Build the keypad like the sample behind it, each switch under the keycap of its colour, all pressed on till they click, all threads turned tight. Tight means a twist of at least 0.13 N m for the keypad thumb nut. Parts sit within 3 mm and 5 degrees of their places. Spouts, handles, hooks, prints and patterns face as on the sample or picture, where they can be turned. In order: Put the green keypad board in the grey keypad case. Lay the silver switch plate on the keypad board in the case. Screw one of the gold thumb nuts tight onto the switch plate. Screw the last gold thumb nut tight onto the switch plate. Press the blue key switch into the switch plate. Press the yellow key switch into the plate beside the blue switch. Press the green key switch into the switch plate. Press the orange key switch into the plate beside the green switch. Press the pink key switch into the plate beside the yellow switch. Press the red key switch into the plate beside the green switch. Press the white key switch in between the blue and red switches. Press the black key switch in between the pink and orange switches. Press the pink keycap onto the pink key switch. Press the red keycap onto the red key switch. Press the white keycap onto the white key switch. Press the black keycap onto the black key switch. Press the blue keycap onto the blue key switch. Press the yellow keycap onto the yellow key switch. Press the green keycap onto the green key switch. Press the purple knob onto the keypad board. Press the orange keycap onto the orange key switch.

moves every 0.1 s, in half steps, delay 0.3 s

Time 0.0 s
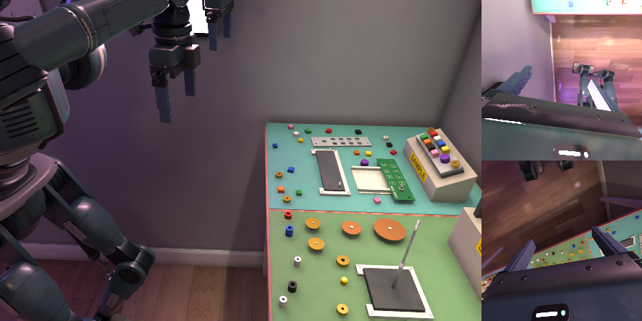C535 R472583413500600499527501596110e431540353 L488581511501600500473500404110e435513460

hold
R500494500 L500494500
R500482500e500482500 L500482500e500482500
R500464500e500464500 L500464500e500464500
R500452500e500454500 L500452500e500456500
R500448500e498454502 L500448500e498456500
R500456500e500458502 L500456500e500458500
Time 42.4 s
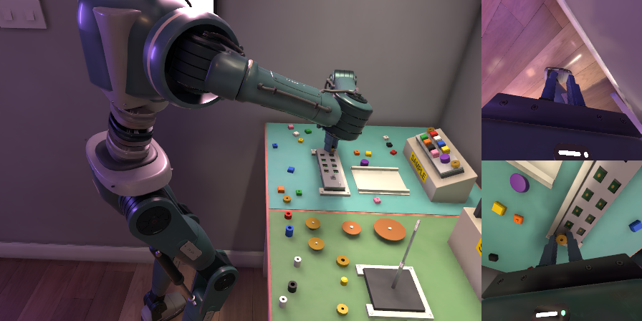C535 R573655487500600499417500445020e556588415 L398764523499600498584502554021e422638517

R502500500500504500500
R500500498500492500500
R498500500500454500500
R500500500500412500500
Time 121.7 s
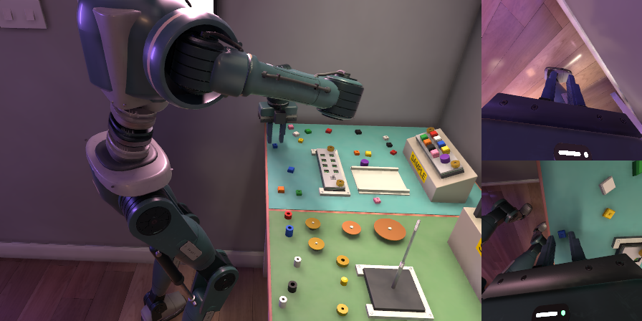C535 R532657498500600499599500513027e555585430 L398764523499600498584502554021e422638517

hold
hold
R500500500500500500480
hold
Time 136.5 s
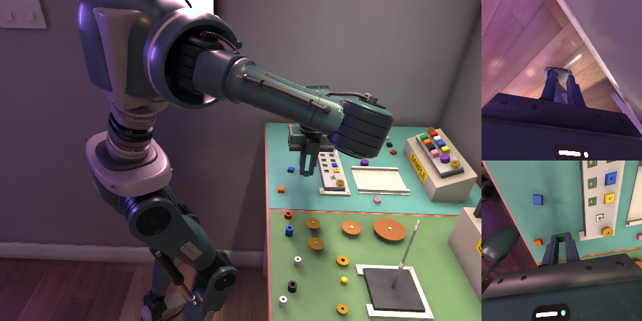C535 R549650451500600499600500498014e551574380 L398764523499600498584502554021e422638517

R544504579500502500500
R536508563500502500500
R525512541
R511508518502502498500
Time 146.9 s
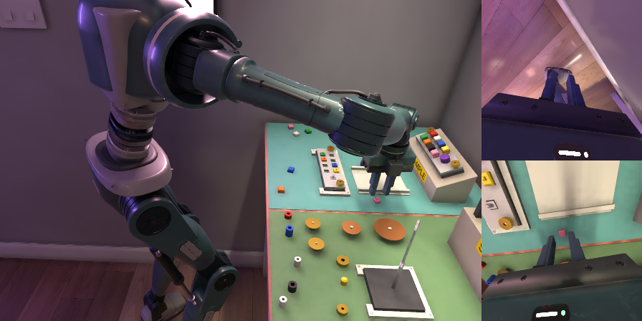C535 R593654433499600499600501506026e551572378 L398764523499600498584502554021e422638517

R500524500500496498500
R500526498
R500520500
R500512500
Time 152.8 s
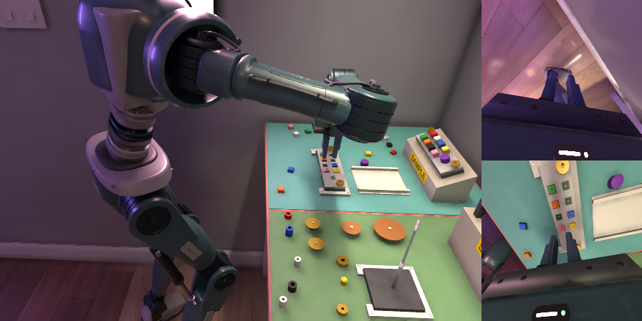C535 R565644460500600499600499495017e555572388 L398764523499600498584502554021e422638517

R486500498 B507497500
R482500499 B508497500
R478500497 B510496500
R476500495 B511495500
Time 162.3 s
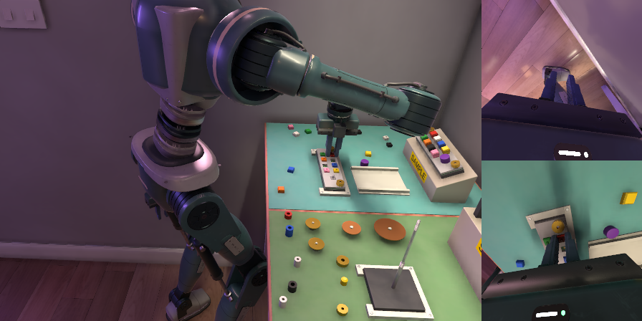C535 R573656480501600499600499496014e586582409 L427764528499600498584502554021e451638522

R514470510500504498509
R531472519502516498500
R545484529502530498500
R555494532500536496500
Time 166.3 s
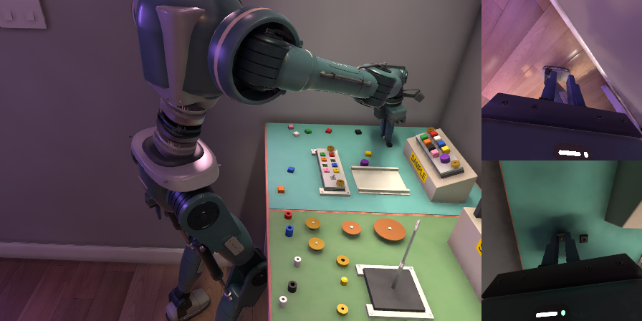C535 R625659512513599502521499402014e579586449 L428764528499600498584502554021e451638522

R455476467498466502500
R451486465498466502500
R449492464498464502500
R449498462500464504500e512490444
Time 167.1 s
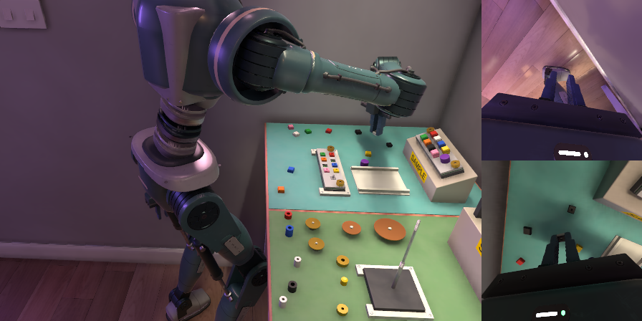C535 R610649501510599505555499417014e587581427 L428764528499600498584502554021e451638522

R449500464500466502500
R449502462500466500500
R451502461500466500500
R451500461500466500500
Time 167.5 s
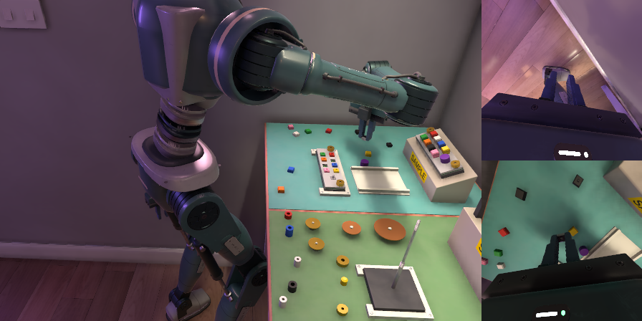C535 R599649493507600507575499434014e587580416 L428764528499600498584502554021e451638522

R451500463500466502500
R449500464502466502500
R449502464502466500500
R451504463502466500500
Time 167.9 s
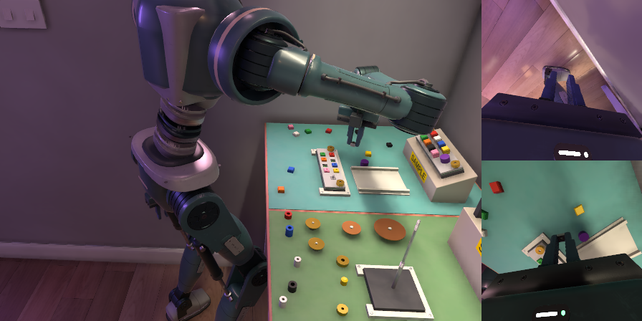C535 R588649484505600509590499455014e586580406 L428764528499600498584502554021e451638522

R457508469502466500500
R467512477502468500500
R482508487500480500500
hold
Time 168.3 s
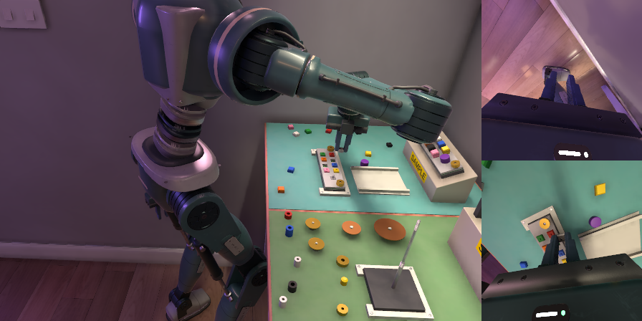C535 R577650476502599511598500480014e585579398 L428764528499600498584502554021e451638522

hold
hold
hold
R502510500e502496504
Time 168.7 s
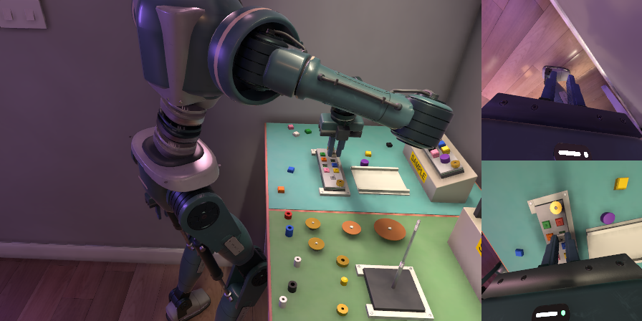C535 R572651473501599512600500496014e584579395 L428764528499600498584502554021e451638522

R502520500
R502518500
R500510500
R498508500
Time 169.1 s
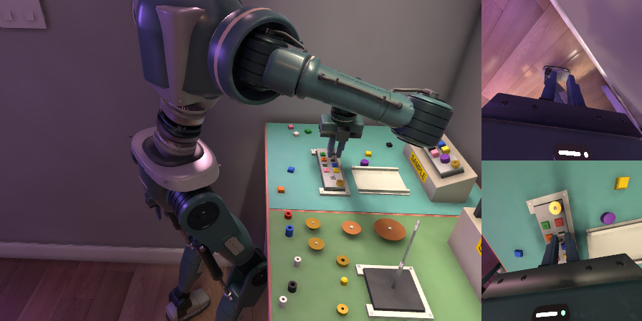C535 R573653473501599512600500495014e584579395 L428764528499600498584502554021e451638522

R498510500
R500512500
R500512500
R500512500
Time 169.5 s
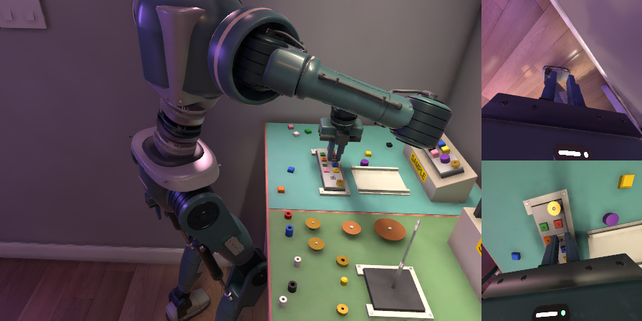C535 R572655473501599512600500495014e584580396 L428764528499600498584502554021e451638522

hold
hold
R500524500
R500534500
hold
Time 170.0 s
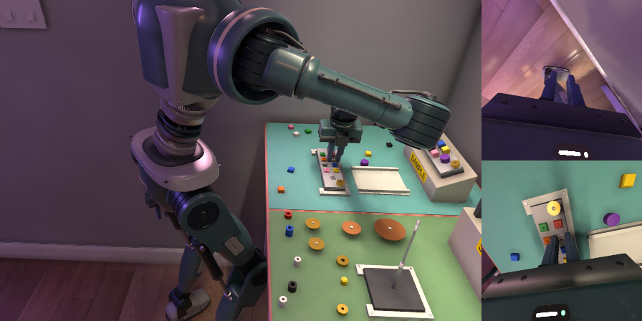C535 R573656473501599512600500495014e584580396 L428764528499600498584502554021e451638522

R500534498
hold
hold
R500518500
R500504500498500500510
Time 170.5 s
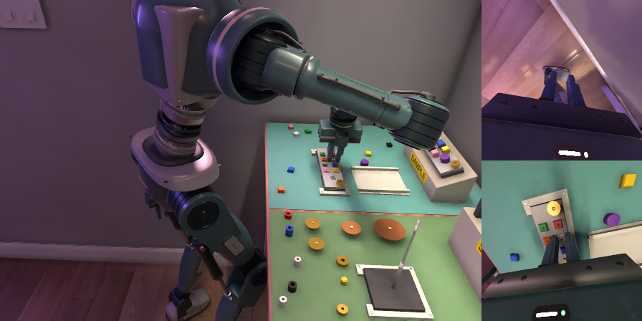C535 R573656473501599512600499496014e584581396 L427764528500600498584501554021e451638522

R500500500500500500503
R502498500500500500500
R504484504
R516470512500500500509
R545472525498498500500
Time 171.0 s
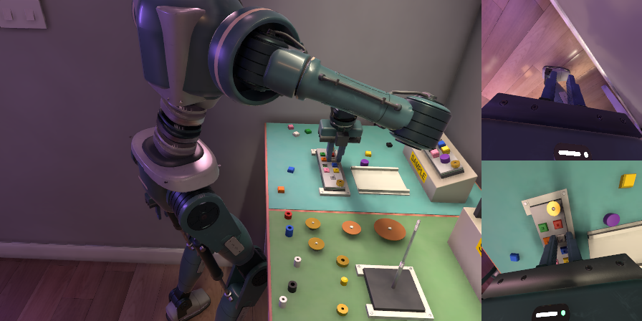C535 R573656473501599511600499495020e584581396 L428764528499600498584502554021e451638522

R571484538496496500500
R583494546494496500500
R589498547494496498500
R590500549496496498500
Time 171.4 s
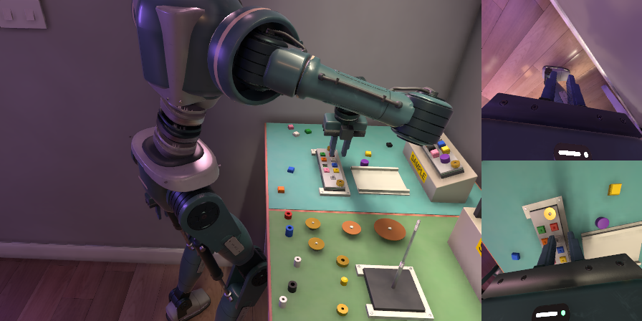C535 R577651476501599511600500496026e585579398 L428764528499600498584502554021e451638522

R590500549496496500500e508496568
R589500547494496500500e506492578
R589502547494496498500e500498582
R587504547496496498500
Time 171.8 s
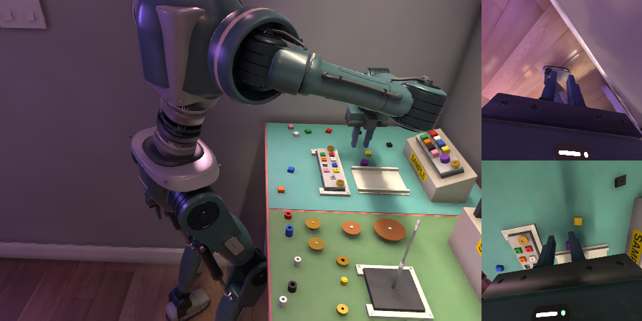C535 R596651486500600507600500499026e587579410 L428764528499600498584502554021e451638522

R579510542496496498500
R559516530494496498500
R537522519494496498500
R518516507
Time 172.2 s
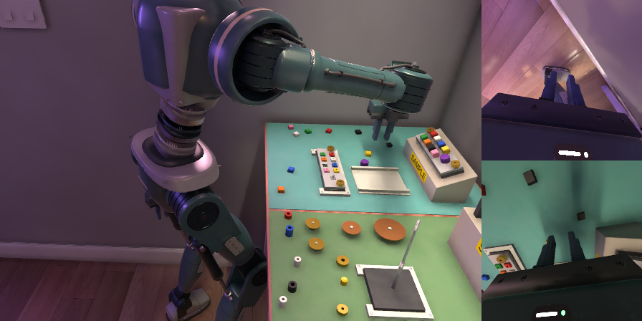C535 R615651496499600502600501503026e587578428 L427764528499600498584502554021e452638522

hold
hold
hold
R500514500
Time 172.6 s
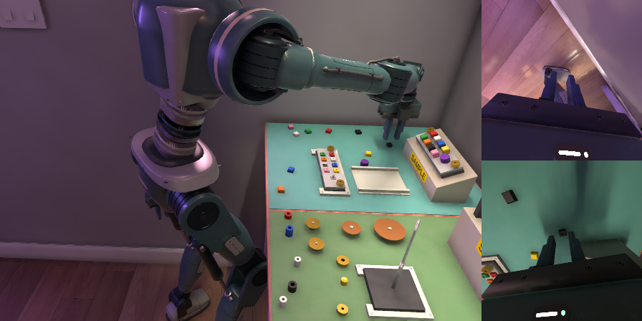C535 R624654501499600499600501505026e584580442 L428764528499600498584502554021e452638522

R500526498
R500526498
R500520500
R500512500
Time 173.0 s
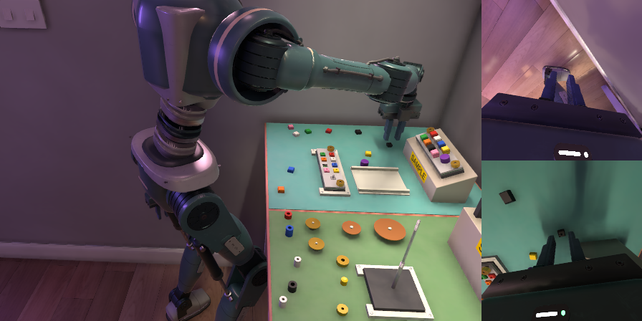C535 R624655501500600499600500505026e584581442 L428764528499600498584502554021e452638522

R500506500
hold
hold
R500500500500500500481
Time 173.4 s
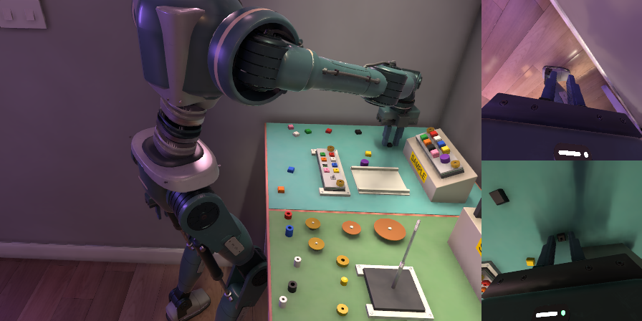C535 R624660501500600499600500505026e583583443 L428764528499600498584502554021e452638522

hold
hold
hold
R500496500
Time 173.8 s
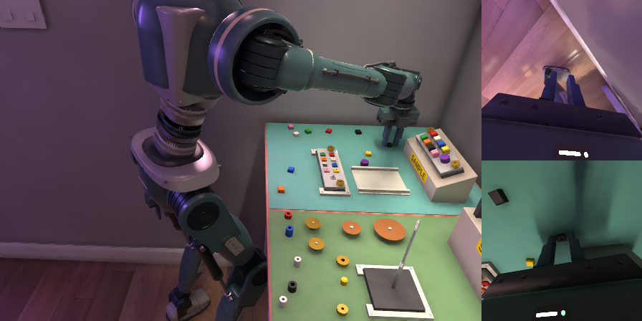C535 R624660501500600499600500505021e582583443 L428764528499600498584502554021e452638522

R500480500
R494462496
R471456483
R445460468500502500500
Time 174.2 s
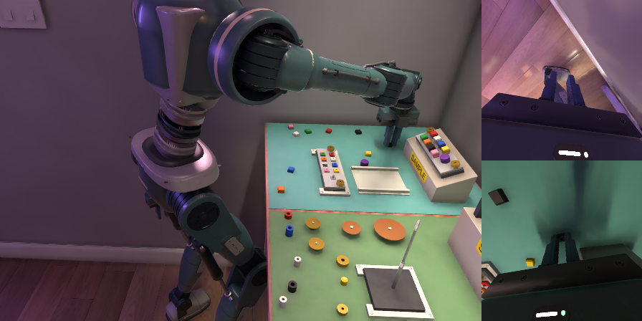C535 R624660501500600499600500505014e583583443 L428764528499600498584502554021e452638522

R427472456500504500500
R416486450500504502500
R410496449500504502500
R408500447500504502500
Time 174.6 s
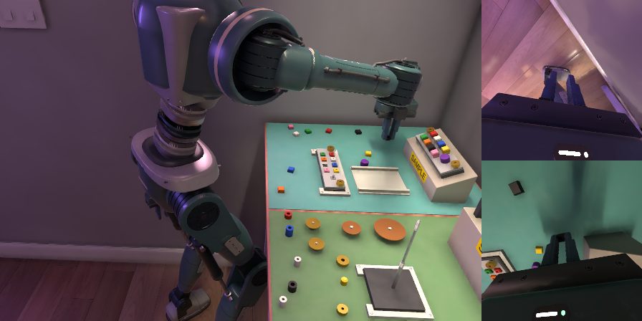C535 R618651497501600499600499505014e587578432 L428764528499600498584502554021e452638522

R410502449498504502500
R408502447498504502500
R408502447500504502500
R412502449500504502500
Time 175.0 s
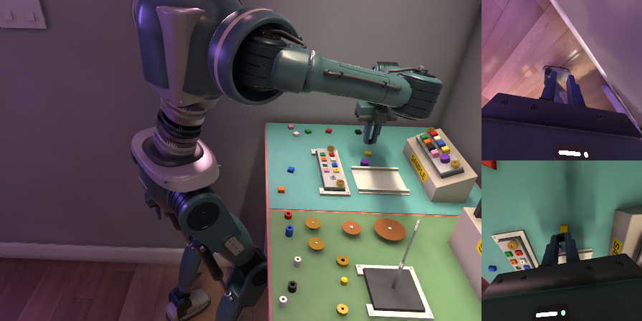C535 R600649487501600500600499502014e588577415 L428764528499600498584502554021e452638522

R414502451500504500500
R419504452498504500500e493498466
R437508464498504502500
R457512475500504502500
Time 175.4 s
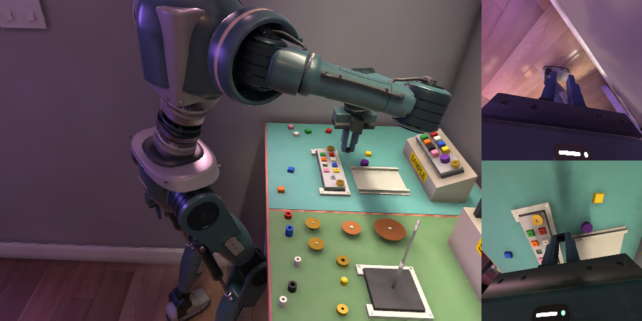C535 R580649475501600500600499499014e586577403 L428764528499600498584502554021e452638522

R478510489
hold
R500500500
hold
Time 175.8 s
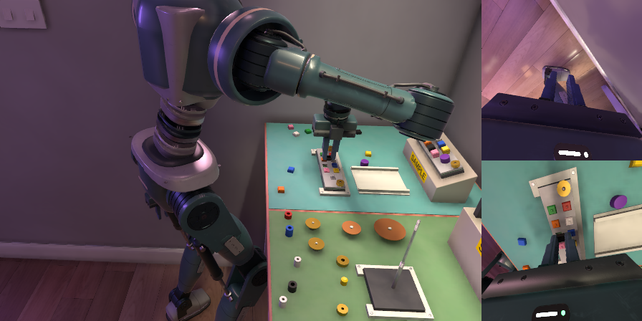C535 R566651467500600499600499496014e585578397 L428764528499600498584502554021e452638522

hold
R500508500
R500518498
R500518498
R500510500
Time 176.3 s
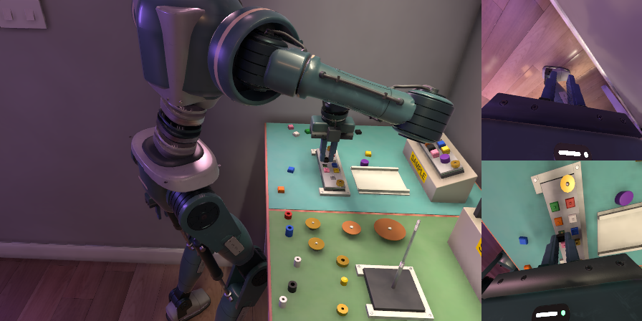C535 R565651467500600500600500495014e585578397 L428764528499600498584502554021e452638522

R500508502
R500510502
R500512500
R500512500
